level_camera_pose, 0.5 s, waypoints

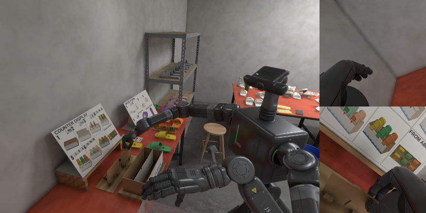R -204 754 1023, -4 100 2, -95 -4 32, 0, tips 16 42 123, 21 55 124, 3 55 122, -10 40 66, -21 39 59. L 14 441 375, -57 82 -5, 82 57 7, 96, tips 15 12 123, 21 -106 124, 4 -106 125, -13 -107 122, -28 -104 102. Base. Camera 867, 1 40 92, 100 -2 0
R449688506496600502405496532000t500500500i500500500m500500500r500500500l500500500 L504610344443582495582557507096t500500500i500500500m500500500r500500500l500500500 B500500500

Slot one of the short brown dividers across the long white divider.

R451671504499600498404500527000t502515494i499493497m501494497l500500501
